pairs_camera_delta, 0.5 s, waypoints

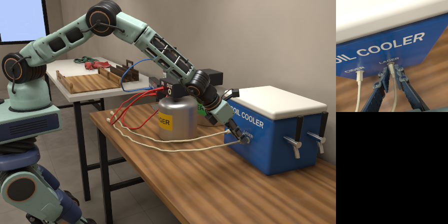R 266 93 1085, 61 66 44, 34 29 -90, 17. Base. Camera 542, -1 -95 -32

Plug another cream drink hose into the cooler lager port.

position x=+13 y=-1 z=+4 rotation rx=+0.0 ry=+0.3 rz=-0.5 grip=-17 | base forward=+0 left=+0 turn_left=+0.0
